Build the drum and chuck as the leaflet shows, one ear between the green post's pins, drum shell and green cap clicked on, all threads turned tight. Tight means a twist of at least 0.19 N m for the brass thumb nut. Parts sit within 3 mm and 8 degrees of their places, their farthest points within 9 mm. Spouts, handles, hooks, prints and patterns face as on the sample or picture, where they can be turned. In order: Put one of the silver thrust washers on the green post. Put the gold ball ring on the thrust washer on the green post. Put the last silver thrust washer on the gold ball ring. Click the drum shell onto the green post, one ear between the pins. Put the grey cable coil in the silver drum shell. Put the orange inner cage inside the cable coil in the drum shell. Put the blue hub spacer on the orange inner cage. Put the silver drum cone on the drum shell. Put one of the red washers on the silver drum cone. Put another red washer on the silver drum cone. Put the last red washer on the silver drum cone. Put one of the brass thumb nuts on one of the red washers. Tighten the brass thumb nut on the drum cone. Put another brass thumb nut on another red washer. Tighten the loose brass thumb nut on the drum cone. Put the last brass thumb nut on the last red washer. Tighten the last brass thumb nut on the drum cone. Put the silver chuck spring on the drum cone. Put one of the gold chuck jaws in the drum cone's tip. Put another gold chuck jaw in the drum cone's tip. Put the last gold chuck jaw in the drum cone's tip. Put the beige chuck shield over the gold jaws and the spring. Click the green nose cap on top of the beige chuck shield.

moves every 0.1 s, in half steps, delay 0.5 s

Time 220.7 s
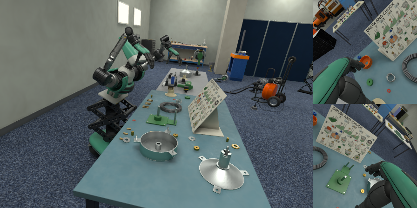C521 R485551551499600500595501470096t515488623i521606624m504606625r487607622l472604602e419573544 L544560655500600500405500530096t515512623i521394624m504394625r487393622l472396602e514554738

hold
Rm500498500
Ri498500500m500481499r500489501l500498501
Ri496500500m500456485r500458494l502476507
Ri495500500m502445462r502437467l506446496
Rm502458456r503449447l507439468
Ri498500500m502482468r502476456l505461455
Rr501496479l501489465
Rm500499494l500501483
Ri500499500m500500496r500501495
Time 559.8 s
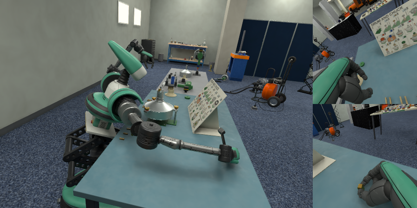C521 R601640451488567573599499516001t517535624i518556626m507545562r490542556l478542551e501600418 L494567631516598492402515485011t515472625i515434625m507457574r490460566l479461560e413588658

hold
hold
hold
hold
hold
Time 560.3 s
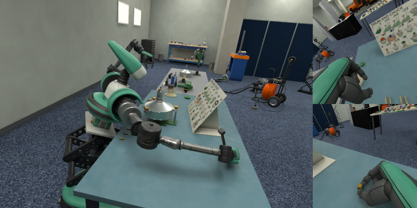C521 R601640451489567573599499516001t518535624i518556626m507545562r490542556l478542551e501600418 L494567631516598492402515485011t515472625i515434625m507457574r490460566l479461560e413588658

Rt501511497i501488496
Rt500503499i500496499
Rt500499500i500501500
Rt500499500i500501500
Rt500498500i500502500
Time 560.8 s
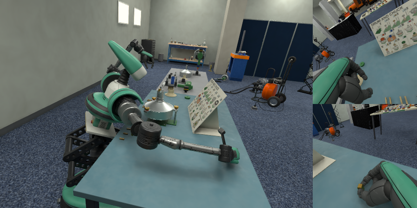C521 R601640451488567573599499516001t518535624i518556626m507545562r490542556l478542551e501600418 L494567631516598492402515485011t515472625i515434625m507457574r490460566l479461560e413588658

Rt500498500i500502500
Rt499494500i499507500m500499502r500499502l500499501
Rt499495500m500498507r500499504l500499503
Rt498498500i498505499m500498507l501498506
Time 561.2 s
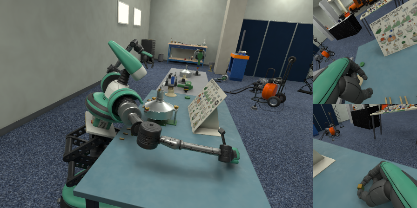C521 R601640451488567573599499516003t517533624i518558626m507545562r490542556l478542551e501600418 L494567631516598492402515485011t515472625i515434625m507457574r490460566l479461560e413588658

Rm500499507r500499506l501499504
Rm500500505
Rm500501503r500500504l500500502
Rm500500502r500500502
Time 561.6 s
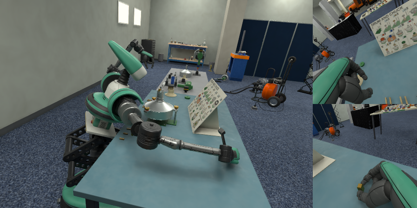C521 R601641451488567573599500516007t517531624i517561626m507545563r490542556l478542551e501600418 L494567631516598492402515485011t515472625i515434625m507457574r490460566l479461560e413588658

Rm500500502r500500502
Rl500500502
Rr500500501
hold
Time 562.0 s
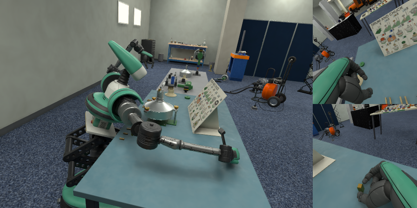C521 R601641451488567573599499516011t515529624i516566625m507543572r490541563l478540556e501600418 L494567631516598492402515485011t515472625i515434625m507457574r490460566l479461560e413588658

R500498500l501499501
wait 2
R498498499497500501500
R499494502487498498500
R499490504476498496500
R498490506470498494500
R498490506468500493500
R498490506468500493500
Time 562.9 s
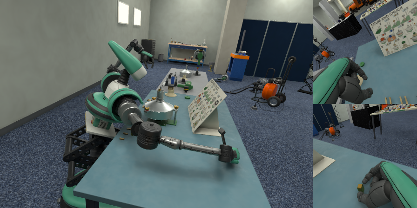C521 R601640451488568573599500516011t515529624i516566625m507543574r490541566l479539560e501600418 L494567631516598492402515485011t515472625i515434625m507457574r490460566l479461560e413588658

R498490506468498493500
R499492504467498495500
R500492507469498496500
R500492507470498494500
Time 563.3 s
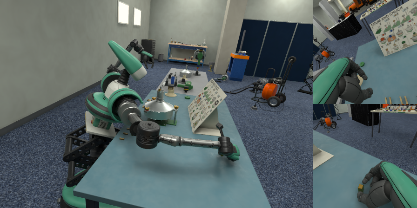C521 R601639451490580559598500518011t515529624i516566625m507543574r490541566l479539560e499599417 L494567631516598492402515485011t515472625i515434625m507457574r490460566l479461560e413588658

R500492507468498493500
R498494506468498493500
R497494508470498494500
R499494509470500494500
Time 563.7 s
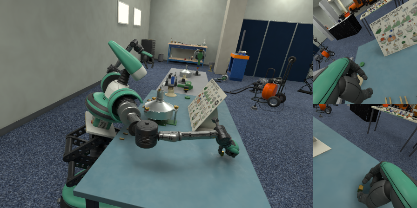C521 R601638452493592539598500518011t515529624i516566625m507543574r490541566l479539560e498598416 L494567631516598492402515485011t515472625i515434625m507457574r490460566l479461560e413588658

R500494507470500494500
R499496504481500497500
hold
hold
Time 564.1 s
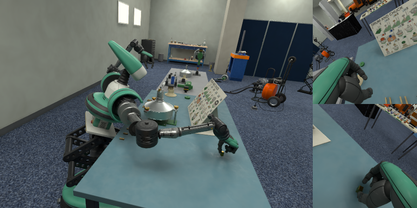C521 R601637452497599517598500520011t515529624i516566625m507543574r490541566l479539560e498597416 L494567631516598492402515485011t515472625i515434625m507457574r490460566l479461560e413588658

hold
R497504501500498500500
R496508502
R497508501
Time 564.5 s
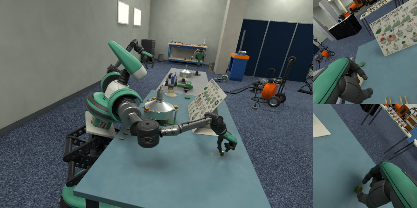C521 R601637453500600499598500520011t515529624i516566625m507543574r490541566l479539560e499597417 L494567631516598492402515485011t515472625i515434625m507457574r490460566l479461560e413588658

R498508499t500502500i500499500
R498506499t500504500i500497500
hold
R500500500t500503500i500496500
Rt500503500i500496500
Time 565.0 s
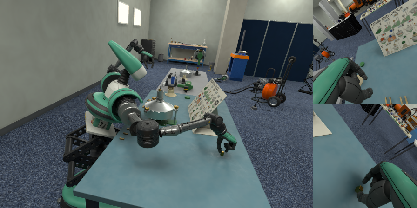C521 R600637453500600499598500521011t515529624i516566625m507543574r490541566l479539560e499597417 L494567631516598492402515485011t515472625i515434625m507457574r490460566l479461560e413588658

Rt500503500i500496500
Rt499503500i500496500
Rt499503500i500496500
Rt500501499i500498499
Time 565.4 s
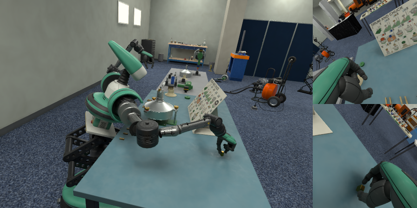C521 R600639453500600499598500521007t515532624i516564625m507543574r490541566l479539560e499597417 L494567631516598492402515485011t515472625i515434625m507457574r490460566l479461560e413588658

Rt501507498i501493498m500500498r500500499l500500499
Rt502512496i502489496m500500497r500500497l500500497
R500498500t502513496i502488496m500500497l501500497
R499484502t501514496i502487496m500500497r500500497
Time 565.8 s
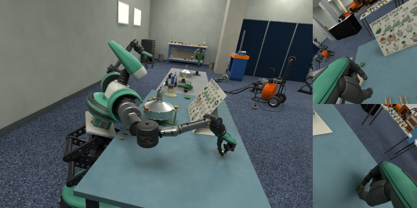C521 R600639453500600499598500521002t515534624i516560625m507543574r490541566l479539560e499597417 L494567631516598492402515485011t515472625i515434625m507457574r490460566l479461560e413588658

R497462501m500500497r500500497l501501498
R497434501501498498500i502487495m500500497l500500498
R496410502500496500500t502513496m500500497r500500497l500500498
R492396512500492500500m500500497l500500498
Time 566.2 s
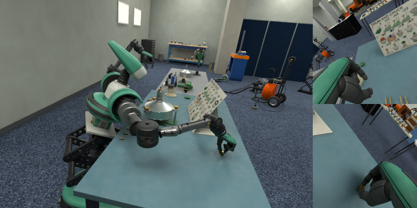C521 R600639453500600500598500521000t515535624i516558625m507543573r490541565l479539559e499597417 L494567631516598492402515485011t515472625i515434625m507457574r490460566l479461560e413588658

R484394523502486501500m500500497r499500497l500501498
R473402537502484501500
R462412549500484500500m500500497r500501498l500501498
R454424565500482500500
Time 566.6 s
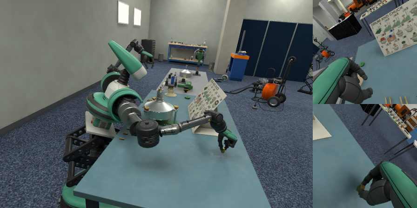C521 R600631453500600500598500521000t515536624i516558625m507543569r491540561l479540555e499597417 L494567631516598492402515485011t515472625i515434625m507457574r490460566l479461560e413588658

R447438575500482500500
R444450580500482500500m500501499r499501499l500501499e516488508
R442458584501482503500e517486511
R439460584501484503500
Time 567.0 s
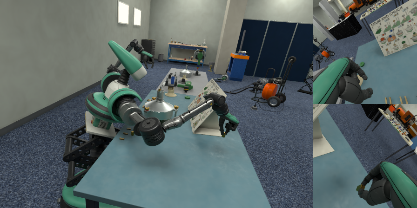C521 R597609458500600500595500530000t515536624i516558625m507544566r490540558l479540553e504596419 L494567631516598492402515485011t515472625i515434625m507457574r490460566l479461560e413588658

R438464586502484501500t502513495r500502499
R439464587500482500500
R439462587500482500500
R439462587502482501500e537480535
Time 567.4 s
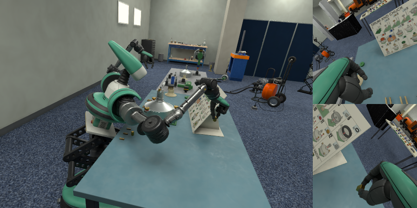C521 R586596473501600500591499542000t515536624i516558625m507544564r490541557l478541551e507594422 L494567631516598492402515485011t515472625i515434625m507457574r490460566l479461560e413588658

R439462584502482501500e536474539
R439462584502482501500e538474544
R438462586502482501500e540474551
R438462586502482501500e538468554
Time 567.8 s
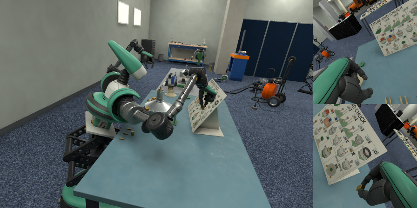C521 R573588492500600499585500553000t516536624i516558625m507545563r490543556l478542551e513591426 L494567631516598492402515485011t515472625i515434625m507457574r490460566l479461560e413588658

R439462587502484501500e533462563
R440462585500484500500
R440464582500486500500
R447468573502490501500
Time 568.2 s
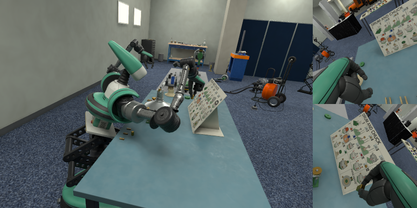C521 R560580510500600500577500564000t516536624i516558625m507545563r490543556l478542551e521587434 L494567631516598492402515485011t515472625i515434625m507457574r490460566l479461560e413588658

R455474559
R469482542
R481486525
R489494512
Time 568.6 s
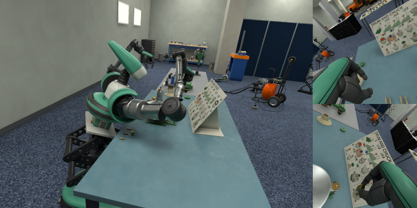C521 R547572528500600499568500573000t516536624i516558625m507545563r490543556l478542551e528579447 L494567631516598492402515485011t515472625i515434625m507457574r490460566l479461560e413588658

hold
hold
R501498498
hold
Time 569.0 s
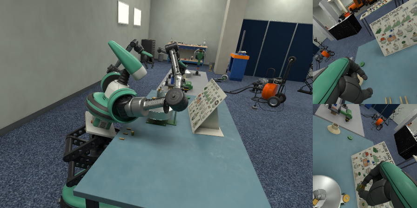C521 R537566542500600499565500576000t516536624i516558625m507545563r490543556l478542551e532572459 L494567632516598492402515485011t515472625i515434625m507457574r490460566l479461560e413588658

B499505494
B498514483
B498524471
B497533461
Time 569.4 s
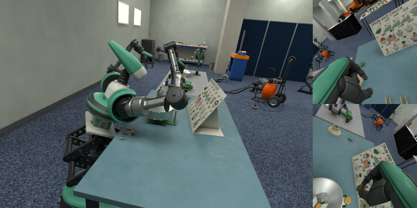C521 R536565543500600500565500576000t516536624i516558625m507545563r490543556l478542551e532571461 L494567631516598492402515485011t515472625i515434625m507457574r490460566l479461560e413588658

B496541452
B496548443
B497553437
B497556434
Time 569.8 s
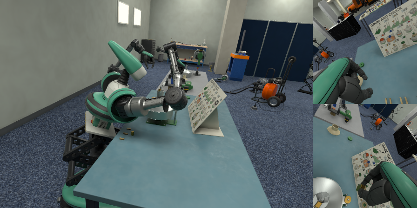C521 R536565542500600500567500574000t516536624i516558625m507545563r490543556l478542551e529571460 L495567631516598492402515487011t515472625i515434625m507457574r490460566l479461560e415588660

B496557432
B496556432
B496554435
B497550440
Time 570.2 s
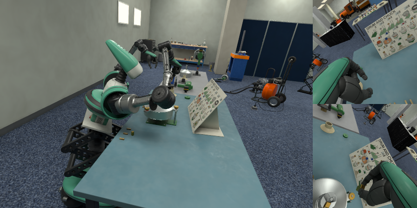C521 R531565542500600500575500566000t516536624i516558625m507545563r490543556l478542551e512571462 L501567635515598490401515499011t515472625i515434625m507457574r490460566l479461560e427588675

B497544447
B497537456
B497529466
B498519476
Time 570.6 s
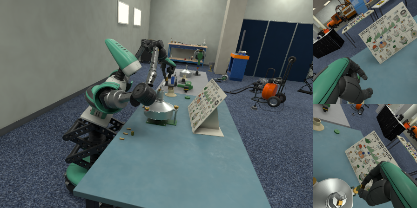C521 R522565543500600500588500548000t516536624i516558625m507545563r490543556l478542551e489571467 L514567641512598487403515521011t515472625i515434625m507457574r490460566l479461560e448588694

B499509488
hold
hold
hold
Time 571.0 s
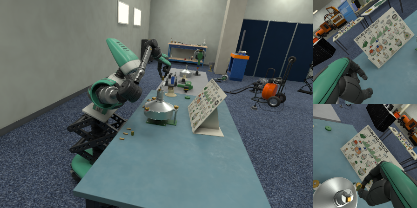C521 R517565545500600500594500533000t516536624i516558625m507545563r490543556l478542551e471571475 L524567642510598485408515536011t515472625i515434625m507457574r490460566l479461560e468588705

hold
R499508504
R499518504
R500524507500498500500
